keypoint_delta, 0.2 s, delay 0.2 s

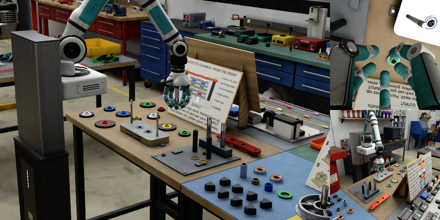R 62 640 2078, -1 100 0, 5 0 100, 36, tips 0 -29 146, 23 -7 146, 14 20 146, -14 19 146, -23 -7 146. Base. Camera 817, 0 31 95, 100 -2 0

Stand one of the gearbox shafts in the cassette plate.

R537502483496499494506500502t500501501i501500501m501500501r500501501l499500500 B500500500
